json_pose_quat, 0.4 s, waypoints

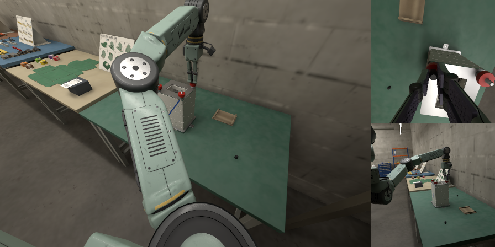R 820 156 270, 0 0 -100, -100 8 0, 14. Base. Camera 234 23 571, 67 20 -71, 28 -96 0
{"arm": {"position": [0.820, 0.156, 0.270], "rotation": [0.001, -0.677, 0.736, -0.001], "gripper": 0.014}, "base": [0.000, 0.000, 0.000]}

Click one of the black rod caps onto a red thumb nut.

{"arm": {"position": [0.820, 0.156, 0.274], "rotation": [0.001, -0.677, 0.736, -0.002], "gripper": 0.026}}
